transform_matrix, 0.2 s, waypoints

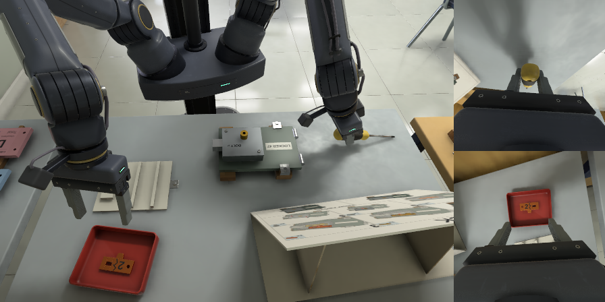R 637 -303 140, 38 -17 -91, -41 -91 0, 80. L 543 297 45, 6 44 -90, -99 13 0, 32. Base. Camera 870 -126 582, -56 15 -82, 28 96 -2
right matrix: 0.831 -0.409 0.377 0.637 -0.374 -0.913 -0.165 -0.303 0.412 -0.003 -0.911 0.140; gripper: 0.080
left matrix: -0.117 -0.991 0.057 0.543 -0.890 0.130 0.437 0.297 -0.441 0.000 -0.897 0.045; gripper: 0.032
base: 0.000 0.000 0.000

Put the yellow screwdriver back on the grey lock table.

right matrix: 0.831 -0.409 0.377 0.637 -0.374 -0.913 -0.165 -0.303 0.411 -0.004 -0.912 0.140
left matrix: -0.117 -0.991 0.058 0.542 -0.893 0.131 0.431 0.292 -0.435 -0.001 -0.900 0.022; gripper: 0.026
